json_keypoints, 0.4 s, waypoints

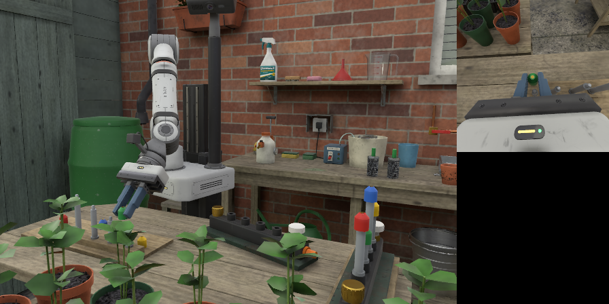R 585 468 115, 72 18 -67, 25 -97 1, 20. Camera 1053 1165 373, -76 -63 -15, -64 77 1
{"arm": {"points": [498.5, 447.0, 195.6, 580.2, 487.9, 115.1, 590.2, 448.8, 115.5]}}

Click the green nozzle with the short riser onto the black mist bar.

{"arm": {"points": [483.7, 442.5, 176.4, 567.1, 473.8, 95.3, 572.3, 453.3, 95.5]}}
